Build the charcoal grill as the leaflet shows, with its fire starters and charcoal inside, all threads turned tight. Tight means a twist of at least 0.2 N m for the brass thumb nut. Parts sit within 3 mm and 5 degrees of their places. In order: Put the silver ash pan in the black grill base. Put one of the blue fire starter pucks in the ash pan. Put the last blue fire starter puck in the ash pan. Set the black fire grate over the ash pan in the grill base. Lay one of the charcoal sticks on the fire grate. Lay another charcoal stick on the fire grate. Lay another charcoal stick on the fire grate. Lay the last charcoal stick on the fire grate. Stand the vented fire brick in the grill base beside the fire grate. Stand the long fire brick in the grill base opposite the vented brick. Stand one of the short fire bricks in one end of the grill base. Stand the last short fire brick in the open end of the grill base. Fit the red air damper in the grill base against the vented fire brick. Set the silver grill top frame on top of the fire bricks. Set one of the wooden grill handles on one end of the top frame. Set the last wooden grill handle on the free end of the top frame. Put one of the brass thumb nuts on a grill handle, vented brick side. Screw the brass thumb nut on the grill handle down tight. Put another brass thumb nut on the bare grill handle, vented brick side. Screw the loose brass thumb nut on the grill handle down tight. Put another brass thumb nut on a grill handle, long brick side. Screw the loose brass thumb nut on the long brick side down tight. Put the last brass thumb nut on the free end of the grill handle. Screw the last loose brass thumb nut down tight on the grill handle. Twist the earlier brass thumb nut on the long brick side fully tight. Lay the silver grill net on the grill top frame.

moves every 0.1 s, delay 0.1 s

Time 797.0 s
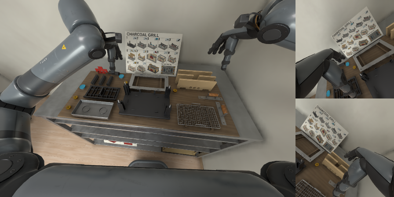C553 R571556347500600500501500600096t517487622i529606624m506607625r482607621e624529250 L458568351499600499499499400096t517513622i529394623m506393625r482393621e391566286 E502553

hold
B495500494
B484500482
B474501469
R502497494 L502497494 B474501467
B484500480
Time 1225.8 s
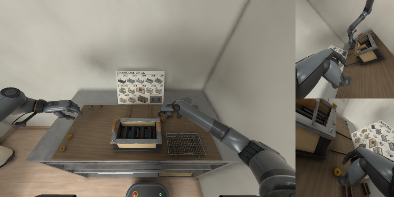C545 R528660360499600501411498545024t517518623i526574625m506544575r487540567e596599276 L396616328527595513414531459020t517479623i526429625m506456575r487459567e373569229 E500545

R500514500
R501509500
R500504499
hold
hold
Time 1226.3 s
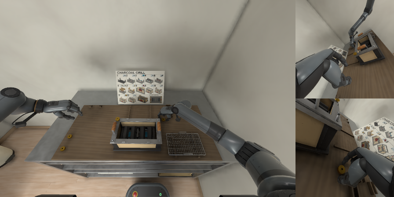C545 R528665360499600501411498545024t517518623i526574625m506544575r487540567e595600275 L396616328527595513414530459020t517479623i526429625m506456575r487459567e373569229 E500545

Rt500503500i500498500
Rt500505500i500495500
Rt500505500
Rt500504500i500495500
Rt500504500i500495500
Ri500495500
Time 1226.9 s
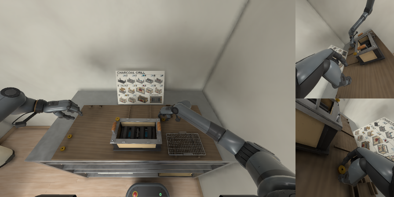C545 R528665360499600501411498545016t517524623i525568625m506544575r487540567e595600275 L396616328527595513414531459020t517479623i526429625m506456575r487459567e373569229 E500545

Rt500504500i500495500
Rt500501500i500499500
Rt500504499i500496499m500500499r500500499
Rt500507498i499493497m500500497r500500497
hold
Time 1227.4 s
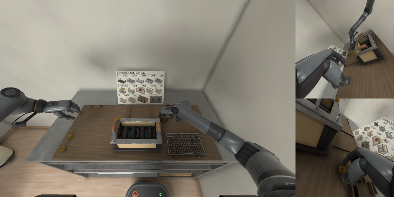C545 R528665360499600501411498545012t516526623i525565625m506544574r487540565e595600275 L396616328528595513414531459020t517479623i526429625m506456575r487459567e373569229 E500545

Rt501508499i499492498m500500497r500500497
Rt502508499m500500497r500500497
Rt502504500i500496500m500500497r500500497
Rt502504499m500500497r500500497
Rm500500497r500501498
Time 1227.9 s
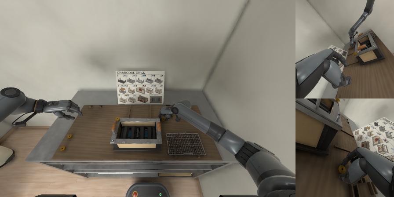C545 R528665360499600501411498545011t517526624i525565625m506544569r487540561e595600275 L396616328528595513414531459020t517479623i526429625m506456575r487459567e373569229 E500545

hold
hold
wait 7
Rt501502499i500497499
Rt500501500i500499500
Rt500499500i500501500
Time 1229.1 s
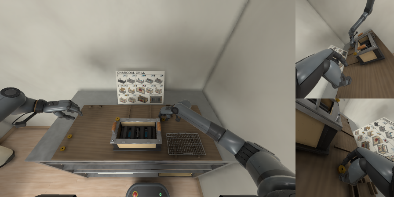C545 R528665360499600501411498545012t517525623i525565625m506544567r487541560e595600275 L396616328528595513414531459020t517479623i526429625m506456575r487459567e373569229 E500545

Rt500499500i500502500
Rt500498500i500503500
Rt500497500i500503500
Rt500492500i501509500m500500503r500499503
Ri501509500m500500505r500499505
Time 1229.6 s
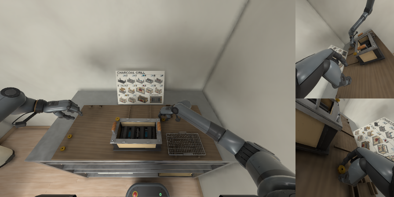C545 R528665360499600501411498545019t517521623i526570625m506544568r487541560e595600275 L396616328528595513414531459020t517479623i526429625m506456575r487459567e373569229 E500545

Rm500500506r500499505
Rr500500504
Rm500500503
hold
R500496500r500500501
R500489500
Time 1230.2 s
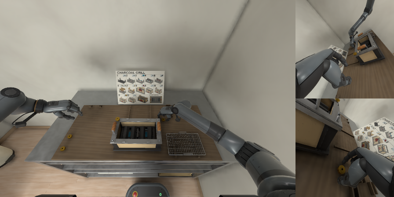C545 R528665360499600501411498545027t516516623i526577625m506544575r487540566e595600275 L396616328528595513414531459020t517479623i526429625m506456575r487459567e373569229 E500545

R501483500
R501479500
R501480501
R500483500
R500489500
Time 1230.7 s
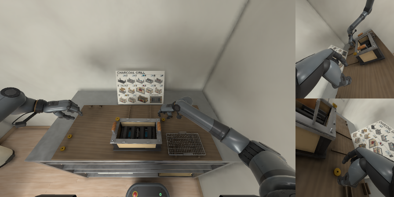C545 R529656361499600501411498546027t516516623i526577625m506544575r487540567e598597276 L396616328528595513414531459020t517479623i526429625m506456575r487459567e373569229 E500545

hold
hold
hold
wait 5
R499502499t501502500i500497499
R499504499t501506500i500493499m500500499r500500499
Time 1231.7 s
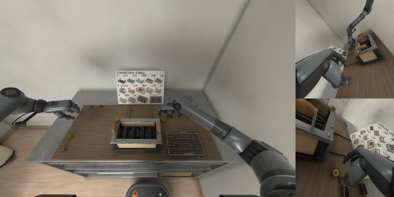C545 R529654361499600501411498545027t517516623i526576625m506544575r487540567e598597276 L396616328527595513414530459020t517479623i526429625m506456575r487459567e373569229 E500545

Rt500501500i500498500m500501500r500501500
R500501500t500505500i500496500m500500499r500500499
Rt499499500i500502500m500500501r500500501
Rt500499500i500502500
hold
hold
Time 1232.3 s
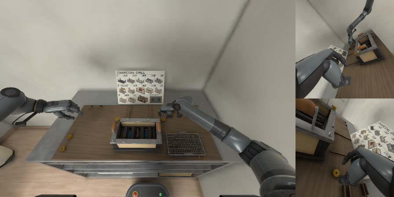C545 R528655360499600501411498545023t517519623i526574625m506544575r487540567e598597276 L396616328527595513414530459020t517479623i526429625m506456575r487459567e373569229 E500545

hold
hold
R500509500
R500517500499499499500
R500521499
R499519500500500500500
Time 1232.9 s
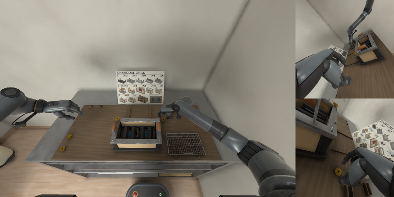C545 R528661360500600500411500545024t517519623i526574625m506544575r487540567e596599276 L396616328527595513414530459020t517479623i526429625m506456575r487459567e373569229 E500545

R500514500
R500509499
R500504499
hold
hold
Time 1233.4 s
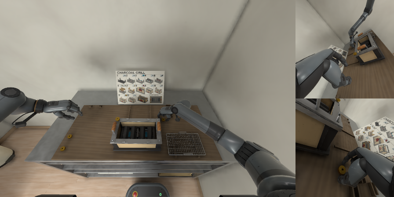C545 R528665360499600500411499545024t517519623i526574625m506544575r487540567e595600276 L396616328527595513414530459020t517479623i526429625m506456575r487459567e373569229 E500545

Rt500505500i500495500
R500500500
hold
Rt500504500i500495500
hold
Rt500503500i500495500
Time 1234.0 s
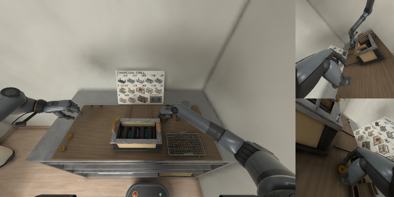C545 R528665360499600500411499545014t517525623i525567625m506544575r487540567e595600276 L396616328527595513414531459020t517479623i526429625m506456575r487459567e373569229 E500545

Rt500504500i500495500
Rt500501500i500499500
Rt501504499i500496499m500500498r500500498
Rt501507498i500494497m500500497r500500497
hold
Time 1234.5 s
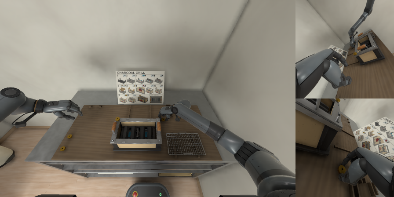C545 R528665360499600500411499545012t517526623i525565625m506544573r487540565e595600276 L396616328528595513414531459020t517479623i526429625m506456575r487459567e373569229 E500545

Rt501508499i500492498m500500497r500500497
Rt501508499m500500497r500500497
Rm500500497r500500497
Rm500500497r500500497
Ri499492498m500500497r500500497
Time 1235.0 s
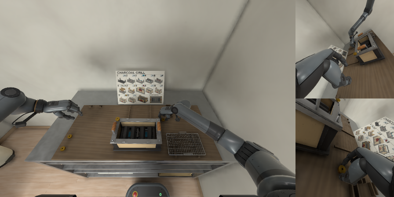C545 R528665360499600500411499545011t516527623i525564625m506544569r487540561e595600276 L396616328528595513414531459020t517479623i526429625m506456575r487459567e373569229 E500545

hold
Rm500500497r500501497
hold
hold
Rm500501498r500501499
hold
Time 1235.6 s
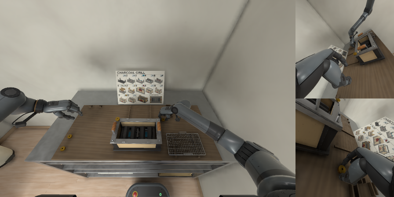C545 R528665360499600500411499545011t516527624i525564625m506545564r487542557e595600276 L396616328527595513414530459020t517479623i526429625m506456575r487459567e373569229 E500545

hold
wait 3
R500489500
R500477500
R500468501
R500463500500499500500
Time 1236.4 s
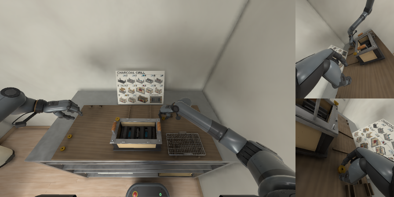C545 R528657360499600500411499545011t516527624i525564625m506545564r486542557e597598276 L396616328528595513414530459020t517479623i526429625m506456575r487459567e373569229 E500545

R497458496500496500500t502510498i499490497r500501500
R494455491500493500500
R486457482500491500500t503511498i499489497
R480461474500490500500
R475466469499491500500e507490502
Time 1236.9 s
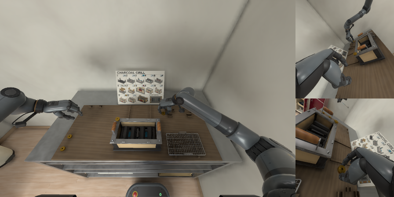C545 R523635353499600501406499533011t517527624i525564625m506545564r486543556e602591277 L396616328528595513414530459020t517479623i526429625m506456575r487459567e373569229 E500545

R474472468499491500500
R480489474499492500500
R488505484500493500500
R494508493
R498504498499498500500
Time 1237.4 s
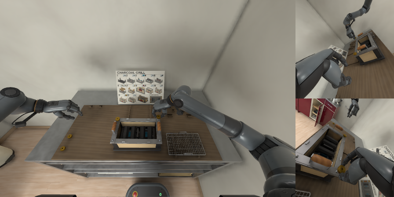C545 R514630341500600501402500521011t517527624i525564625m506545563r486543556e603590277 L396615328528595513414531459020t517479623i526429625m506456575r487459567e373569229 E500545

hold
hold
R500499500
hold
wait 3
R500501500
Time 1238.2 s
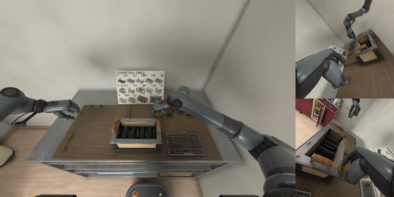C545 R514630341500600500402500520011t517527624i525564625m506545563r486543556e602590278 L396615328527595513414530459020t517479623i526429625m506456575r487459567e373569229 E500545

R500503500498500501500
R500504500
R501504500499500500500
R501505500
R500504500
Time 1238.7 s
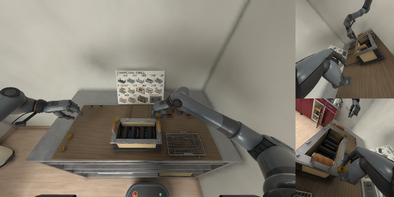C545 R514633341500600498402500520011t517527624i525564625m506545563r486543556e602591278 L396615328527595513414530459020t517479623i526429625m506456575r487459567e373569229 E500545

R500504500
R500504499
R500504499
R500504500
R500503500
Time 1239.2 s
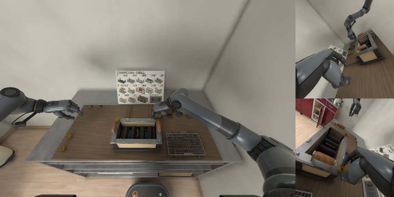C545 R514634341499600498402500520011t517527624i525564625m506545563r486543556e602592277 L396615328527595513414530459020t517479623i526429625m506456575r487459567e373569229 E500545

R500500500
hold
R500500500
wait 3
Rt501509497i499491497
Rt501504499i500496499
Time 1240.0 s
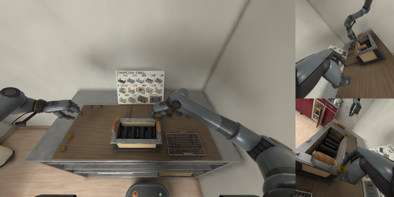C545 R514634341499600498402500520013t516525624i525565625m506545563r486543556e602592277 L396615328528595513414531459020t517479623i526429625m506456575r487459567e373569229 E500545

Rt500499500i500501500
R501500500i500501500
Rt500498500i500502500
Rt500498500i500502500
Rt500496500i500505500m500500501
Rm500499505r500498504
Rt500498500i500503500m500498507r500499505
Rm500499508r500499505
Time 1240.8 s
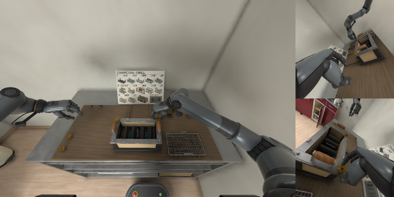C545 R514634341499600498402500520019t516522624i526570625m506544568r487542560e602592277 L396615328527595513414530459020t517479623i526429625m506456575r487459567e373569229 E500545

Rt501500500m500500506r500499505
R500500499501500500500m500501504r500499505
R499500498503501500500t500501500r500499504
R500500492
R501500485m500500501
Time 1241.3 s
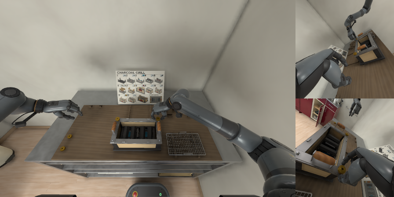C545 R514634340500600500402499521018t517522624i526571625m506544574r487540566e603592275 L396615328528595513414530459020t517479623i526429625m506456575r487459567e373569229 E500545

R508500486
R516500492
R513500505
R503500517i500499500
R501500526
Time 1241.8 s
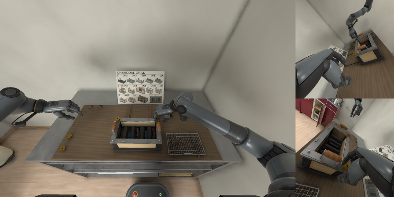C545 R518634339499600500402499521020t517523624i526575626m506544575r487540566e605591274 L396615328528595513414531459020t517479623i526429625m506456575r487459567e373569230 E500545

R504501530i499494499
R491501521i499491498
R471500508
R473499492i500499500
R488499480i500501501
